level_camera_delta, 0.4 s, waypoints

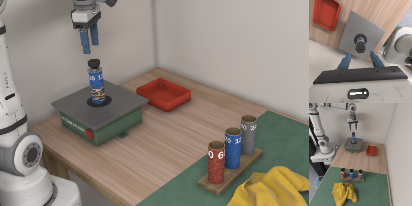R -225 485 1230, 0 100 0, -24 0 -97, 60. Camera 773, -3 50 87, 100 6 0

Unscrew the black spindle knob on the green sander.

R502557500499500500488
